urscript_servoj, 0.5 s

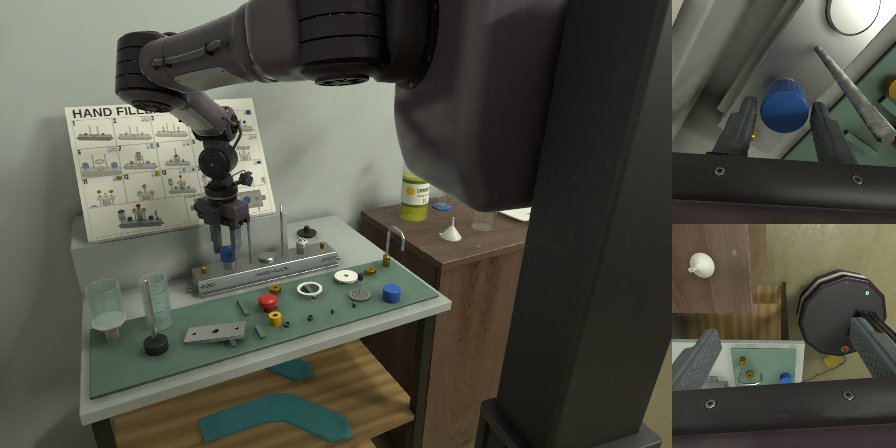R joints 152 58 -146 115 -79 26 -151, 420 -331 363, -1 0 -100, -96 -26 1, 110. L joints 77 45 -102 67 -66 -1 64, 540 335 84, 0 0 -100, -76 -65 0, 45. Torso joints 841. Camera -404 382 531, 88 -28 -39, -31 -95 1
servoj([2.6520, 1.0153, -2.5519, 2.0070, -1.3771, 0.4524, -2.6354]) # right
rq_move(0) # right
servoj([1.3380, 0.7811, -1.7874, 1.1775, -1.1571, -0.0118, 1.1230]) # left
rq_move(150) # left
set_torso([0.841])

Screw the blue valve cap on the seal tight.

servoj([2.6508, 1.0144, -2.5517, 2.0066, -1.3763, 0.4522, -2.6349]) # right
servoj([1.2815, 0.7857, -1.6850, 1.1641, -1.1983, -0.0637, 1.5697]) # left
rq_move(178) # left
